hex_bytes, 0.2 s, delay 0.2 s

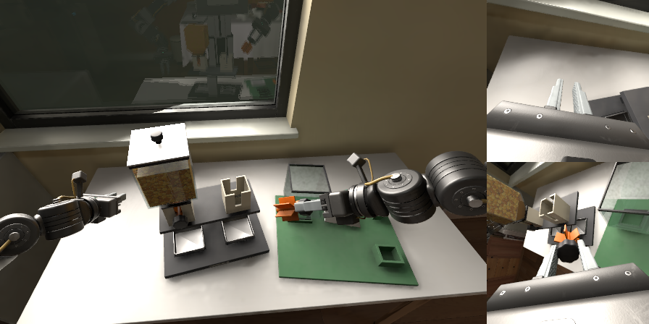R 150 468 340, -66 65 37, 74 46 49, 37. L -391 586 459, 7 62 78, 100 0 -9, 20. Base. Camera 757, 0 69 72, 100 0 0

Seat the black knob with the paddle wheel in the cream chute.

8B26FB89283C9CB807C01800800800800800800D08800800800
